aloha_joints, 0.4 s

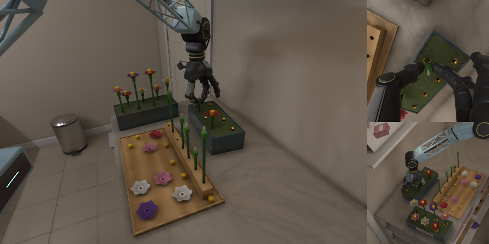R joints -21 48 25 74 -22 59 13, 730 485 125, 5 4 -100, 81 59 6, 13, tips 0 -19 175, 30 95 176, 0 17 179, -30 95 176. Torso joints 439. Camera 543 -266 479, 13 85 -51, 98 -18 -5
[-0.373, 0.844, 0.438, 1.292, -0.376, 1.023, 0.229, 0.09, 0.000, -0.019, 0.175, 0.030, 0.095, 0.176, 0.000, 0.017, 0.179, -0.030, 0.095, 0.176, 0.439]

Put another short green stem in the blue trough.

[-0.373, 0.844, 0.438, 1.292, -0.376, 1.023, 0.229, 0.15, 0.000, -0.024, 0.175, 0.030, 0.106, 0.170, 0.000, 0.021, 0.178, -0.030, 0.106, 0.170, 0.439]
